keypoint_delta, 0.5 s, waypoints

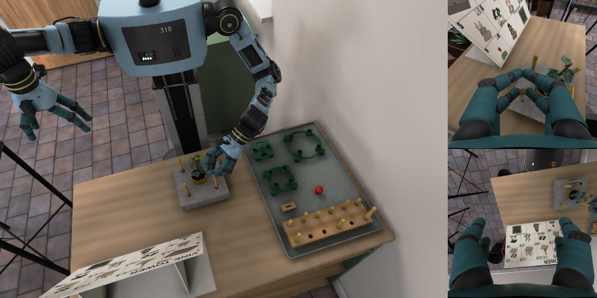R -441 505 453, 0 100 0, 99 0 16, 112, tips 19 -66 131, 19 66 131, -19 66 131, -19 -66 131. L -85 786 482, -64 61 -47, -59 0 81, 0, tips 18 7 130, 19 -6 130, -19 -11 131, -19 13 131. Base. Camera 951, -5 81 59, 100 6 0

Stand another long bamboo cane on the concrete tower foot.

R500500500t500500500i500500500m500500500r500500500 L502509496500501505500502505t500497500i500503499m500506498r500494498 B500500500
